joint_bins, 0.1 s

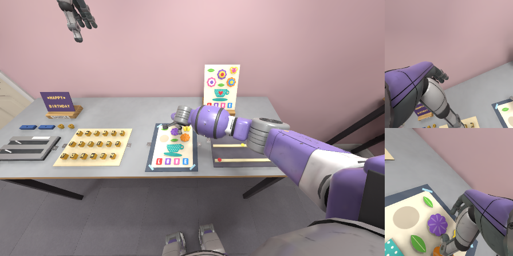R joints 60 18 -76 74 24 -56 57, 539 -20 34, 0 0 -100, 99 16 0, 32, tips 15 14 112, 15 79 114, 6 44 74, -10 40 65. L joints 100 34 -49 85 58 -103 36, 552 182 492, 0 0 -100, -100 0 0, 96, tips 15 12 123, 21 -106 124, 4 -106 125, -13 -107 122. Torso joints 532. Base. Head -11 52. Camera 87 -15 596, 61 -12 -78, -20 -98 0

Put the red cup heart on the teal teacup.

125 136 132 139 126 119 136 61 129 132 128 128 124 128 128 128 126 128 128 126 128 128 128 128 128 128 128 255 128 128 128 128 128 128 128 128 128 128 128 128 128 128 128 128 128 128
